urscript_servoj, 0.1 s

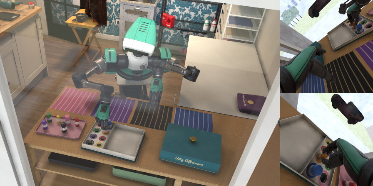R joints 104 48 -65 86 54 -86 50, 699 -272 875, 0 0 -100, 96 -29 0, 12, tips 15 31 124, 24 58 126, 7 57 125, -10 43 56, -22 42 51. L joints 117 29 -65 98 70 -93 48, 585 22 976, 0 0 -100, -96 29 0, 96, tips 15 12 123, 21 -106 124, 4 -106 125, -13 -107 122, -28 -104 102. Torso joints 88. Base. Camera 1880 -330 1993, -79 17 -59, 16 99 7
servoj([1.8114, 0.8296, -1.1395, 1.5094, 0.9477, -1.4952, 0.8721]) # right
rq_move(223) # right
set_thumb([0.015, 0.031, 0.124]) # right
set_index([0.024, 0.058, 0.126]) # right
set_middle([0.007, 0.057, 0.125]) # right
set_ring([-0.010, 0.043, 0.056]) # right
set_little([-0.022, 0.042, 0.051]) # right
servoj([2.0427, 0.4993, -1.1416, 1.7114, 1.2254, -1.6239, 0.8380]) # left
rq_move(0) # left
set_thumb([0.015, 0.012, 0.123]) # left
set_index([0.021, -0.106, 0.124]) # left
set_middle([0.004, -0.106, 0.125]) # left
set_ring([-0.013, -0.107, 0.122]) # left
set_little([-0.028, -0.104, 0.102]) # left
set_torso([0.088])
set_base([0.000, 0.000, 0.0000])

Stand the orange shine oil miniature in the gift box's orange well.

servoj([1.8006, 0.8325, -1.1413, 1.5146, 0.9426, -1.4868, 0.8781]) # right
rq_move(255) # right
set_thumb([0.016, 0.045, 0.120]) # right
set_index([0.023, 0.049, 0.123]) # right
set_middle([0.006, 0.052, 0.123]) # right
set_base([0.000, 0.000, 0.0002])
